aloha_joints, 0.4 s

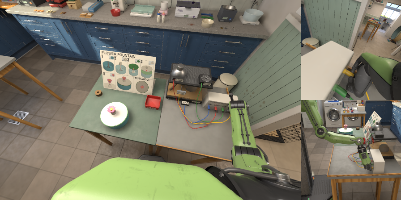R joints 17 32 63 -65 90, 519 -520 32, 27 9 -96, 0 -100 -9, 4, tips 17 34 105, 18 60 108, 7 45 63, -10 43 56. Torso joints 821. Base. Camera 120 6 743, 54 5 -84, 10 -100 0
[0.305, 0.560, 1.097, -1.139, 1.575, 0.04, 0.017, 0.034, 0.105, 0.018, 0.060, 0.108, 0.007, 0.045, 0.063, -0.010, 0.043, 0.056, 0.821, 0.000, 0.000, 0.000]

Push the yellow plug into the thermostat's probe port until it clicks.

[0.270, 0.578, 1.173, -1.189, 1.583, 0.11, 0.017, 0.029, 0.105, 0.017, 0.066, 0.107, 0.007, 0.043, 0.071, -0.010, 0.040, 0.064, 0.821, 0.000, 0.000, 0.000]
